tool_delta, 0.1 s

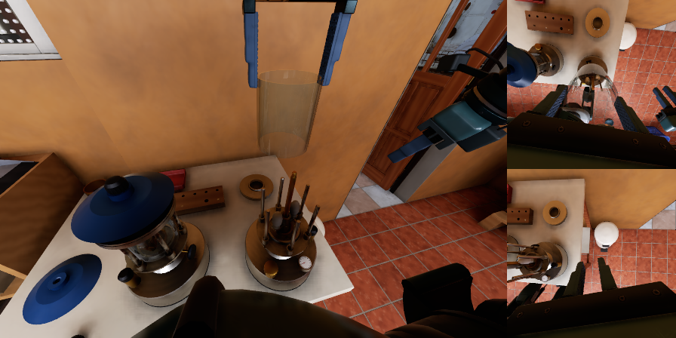R 301 197 284, -20 90 38, 88 0 48, 25. L 49 50 257, 0 100 0, 99 0 10, 89. Base. Camera 488, 0 64 77, 100 0 0

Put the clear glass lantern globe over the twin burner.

R500500500 L467514512500500499494 B500500500
